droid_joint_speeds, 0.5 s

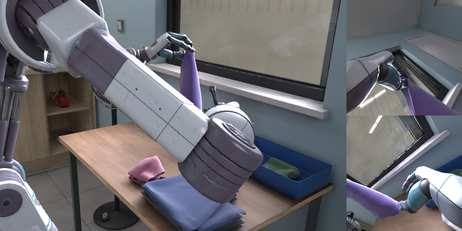R joints 43 60 -55 116 12 -10 127, 637 -105 247, 16 94 -29, 98 -18 -2, 35, tips 21 30 154, 30 86 154, 6 86 155. L joints 50 58 -54 127 106 23 -66, 650 76 450, 84 -48 -23, -4 38 -93, 0, tips 21 -48 154, 30 -68 156, 6 -65 155. Torso joints 537. Base. Camera -205 -988 619, 56 77 -31, 81 -59 2

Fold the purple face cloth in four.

[0.83, -0.03, -0.87, -0.33, 0.24, 0.50, 0.00, 0.70, 0.000, 0.000, 0.000, 0.000, 0.000, 0.000, 0.000, 0.000, 0.000, 0.14, 0.12, -0.03, -0.08, -0.86, -0.33, 1.17, 1.00, 0.000, 0.000, 0.000, 0.000, 0.000, 0.000, 0.000, 0.000, 0.000, 0.000, 0.000, 0.000, 0.000]
